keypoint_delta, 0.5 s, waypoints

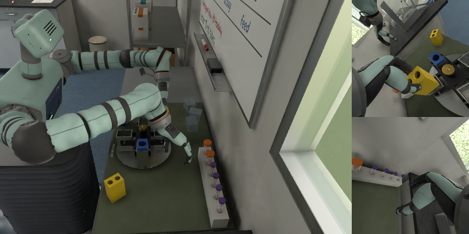R 25 549 523, 0 100 0, 84 0 -53, 65, tips 13 1 105, 17 78 105, 3 78 105. L -36 569 784, 0 100 0, -18 0 98, 33, tips 13 -15 104, 18 -61 105, 3 -61 105. Base. Camera 801, 2 61 79, 100 -4 0

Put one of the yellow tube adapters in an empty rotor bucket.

R516492480492499494508499506t500500500i500500500m500500500 L500516494505500485493500514t502480495i499514497m500508498 B500500500
